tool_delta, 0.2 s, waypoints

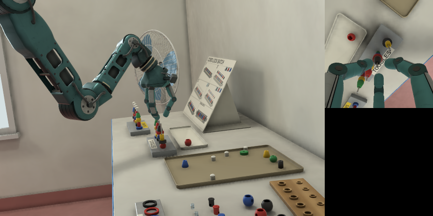R -34 254 1277, 2 100 0, -98 2 -19, 25, tips 0 -21 152, 18 10 153, -18 10 153. Base. Camera 1163, -2 18 98, 100 9 0

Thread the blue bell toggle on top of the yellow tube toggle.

R539494497499500509502t500499500i501501500m499501500 B500500500
